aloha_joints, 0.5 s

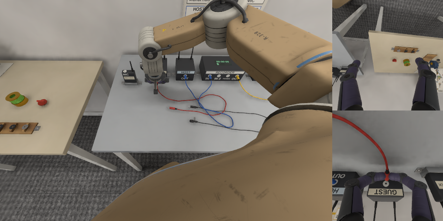R joints 93 15 -112 79 -71 -24 95, 530 -232 36, 42 -23 -88, 49 87 1, 5, tips 0 -12 130, 0 10 130. L joints 96 80 -74 116 -80 2 17, 410 421 199, 47 -17 -87, 35 94 0, 126, tips 0 75 146, 0 -74 147. Torso joints 520. Base. Head -29 57. Camera 81 -32 526, 47 -27 -84, -49 -87 0
[1.673, 1.404, -1.286, 2.031, -1.392, 0.029, 0.299, 1.00, 0.000, 0.075, 0.146, 0.000, -0.074, 0.147, 1.615, 0.254, -1.949, 1.382, -1.246, -0.412, 1.665, 0.04, 0.000, -0.012, 0.130, 0.000, 0.010, 0.130, 0.520, 0.000, 0.000, 0.000, -0.514, 0.999]

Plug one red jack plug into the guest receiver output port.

[1.673, 1.404, -1.286, 2.031, -1.392, 0.029, 0.299, 1.00, 0.000, 0.075, 0.146, 0.000, -0.074, 0.147, 1.615, 0.255, -1.946, 1.312, -1.229, -0.353, 1.591, 0.00, 0.000, -0.005, 0.125, 0.000, -0.002, 0.123, 0.520, 0.000, 0.000, 0.000, -0.513, 0.999]
